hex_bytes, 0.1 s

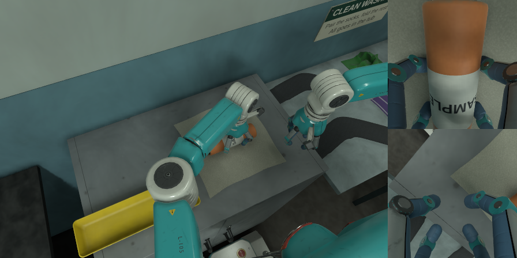R 317 656 360, 1 100 -4, -43 4 90, 41, tips 0 -28 123, 28 0 123, 0 27 123, -28 0 123. L 133 741 402, 1 100 -1, 94 -1 -34, 72, tips 0 44 123, 40 0 123, 0 -41 123, -42 0 123. Camera 771, 1 86 51, 100 -2 0

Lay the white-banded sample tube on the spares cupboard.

800800800800800800AAF80080080080080080080080080080080080080180280680080080064B80083680283D8008048007BC8047BD800803
